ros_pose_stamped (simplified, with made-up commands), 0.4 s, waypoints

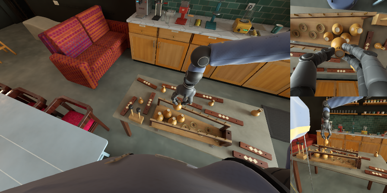R 545 -219 289, 1 1 -100, 32 95 1, 15, tips 0 -20 176, 15 18 178, -15 18 178. Base. Camera 129 -3 933, 57 3 -82, 5 -100 0
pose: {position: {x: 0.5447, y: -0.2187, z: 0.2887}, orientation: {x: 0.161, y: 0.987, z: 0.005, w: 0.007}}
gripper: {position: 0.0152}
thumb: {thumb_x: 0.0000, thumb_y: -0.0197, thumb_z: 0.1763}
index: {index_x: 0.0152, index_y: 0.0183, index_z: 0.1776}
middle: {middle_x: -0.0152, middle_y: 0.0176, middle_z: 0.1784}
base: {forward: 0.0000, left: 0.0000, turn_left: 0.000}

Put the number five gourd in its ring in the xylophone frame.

pose: {position: {x: 0.4822, y: -0.2997, z: 0.2823}, orientation: {x: 0.161, y: 0.987, z: 0.002, w: 0.007}}
gripper: {position: 0.0006}
thumb: {thumb_x: 0.0000, thumb_y: -0.0088, thumb_z: 0.1724}
index: {index_x: 0.0152, index_y: 0.0109, index_z: 0.1748}
middle: {middle_x: -0.0152, middle_y: 0.0068, middle_z: 0.1745}
